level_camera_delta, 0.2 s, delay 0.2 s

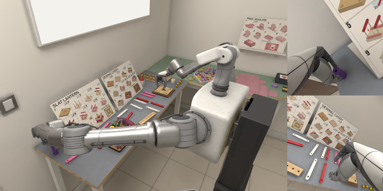R 144 712 1292, 0 100 0, -73 0 69, 24, tips 14 23 134, 16 79 135, 7 47 80, -11 43 72. L -517 858 811, 0 100 0, 86 0 -50, 15, tips 15 -28 135, 16 -69 136, 7 -47 80, -11 -43 72. Base. Camera 1720, 1 52 85, 100 -2 0

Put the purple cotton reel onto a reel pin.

R500500500500500500501t500500500i500500500m500500500r500499499 L500485500500500500485t503465486i506534484m500500495r500499495 B500500500
